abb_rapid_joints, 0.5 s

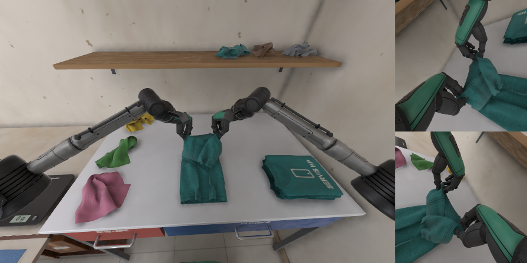R joints 59 45 -51 105 62 -71 11, 530 -117 1005, 1 0 -100, 79 61 0, 0, tips 16 42 122, 19 58 125, 4 56 125, -13 52 122, -28 53 110. L joints 67 34 -62 101 58 -71 21, 526 27 1003, -1 0 -100, -78 62 0, 0, tips 17 -44 122, 20 -59 126, 4 -58 125, -13 -52 122, -28 -54 109. Torso joints 300. Base. Head -3 36. Camera 119 -4 1366, 77 -4 -64, -5 -100 0
T_ROB_R: MoveAbsJ [59.5,44.7,-51.1,104.7,62.2,-71.0,10.8], vmax, fine, tool0;
T_ROB_R: g_MoveTo 0.0;
T_ROB_R: Set_thumb [15.6,42.2,122.2];
T_ROB_R: Set_index [18.6,57.5,125.1];
T_ROB_R: Set_middle [3.6,56.1,125.0];
T_ROB_R: Set_ring [-12.9,52.2,122.0];
T_ROB_R: Set_little [-28.0,53.0,109.6];
T_ROB_L: MoveAbsJ [67.5,33.9,-61.8,101.0,57.6,-71.0,21.2], vmax, fine, tool0;
T_ROB_L: g_MoveTo 0.0;
T_ROB_L: Set_thumb [16.6,-43.6,122.1];
T_ROB_L: Set_index [19.9,-59.4,125.5];
T_ROB_L: Set_middle [4.1,-57.6,125.3];
T_ROB_L: Set_ring [-12.7,-52.0,122.0];
T_ROB_L: Set_little [-27.9,-53.9,109.4];
Set_torso [300.3];
Set_base [0.0,0.0,0.0];
Set_head [-3.0,35.6];

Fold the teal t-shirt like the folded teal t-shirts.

T_ROB_R: MoveAbsJ [65.7,36.3,-51.8,88.1,63.5,-70.8,2.5], vmax, fine, tool0;
T_ROB_R: Set_thumb [18.9,65.4,110.8];
T_ROB_R: Set_index [19.5,40.5,118.2];
T_ROB_R: Set_middle [4.2,49.2,121.4];
T_ROB_R: Set_ring [-12.7,52.1,121.6];
T_ROB_R: Set_little [-28.0,52.9,109.6];
T_ROB_L: MoveAbsJ [71.7,26.6,-60.8,84.4,60.5,-69.2,11.8], vmax, fine, tool0;
T_ROB_L: Set_thumb [18.7,-66.2,110.9];
T_ROB_L: Set_index [19.6,-42.1,118.2];
T_ROB_L: Set_middle [4.6,-48.9,121.3];
T_ROB_L: Set_ring [-12.6,-51.6,121.8];
T_ROB_L: Set_little [-27.8,-54.8,109.4];
Set_base [0.1,0.0,0.0];
